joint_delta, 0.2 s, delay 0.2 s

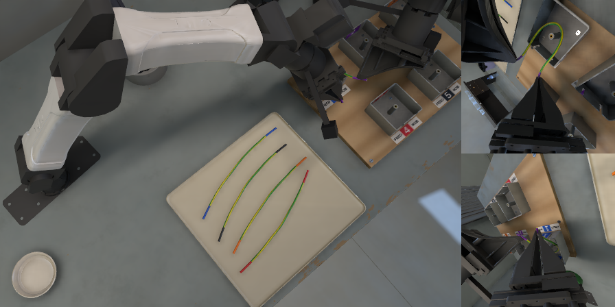R joints 64 38 72 35 93 -94, 361 190 884, 29 49 -82, -31 -77 -56, 3. L joints -12 9 110 53 56 5, 362 262 883, 22 -53 -82, -17 81 -57, 2. Camera 444 -183 1552, -21 21 -95, 71 70 0

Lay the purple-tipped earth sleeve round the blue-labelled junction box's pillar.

R472517515455440505499 L510582456513489509498
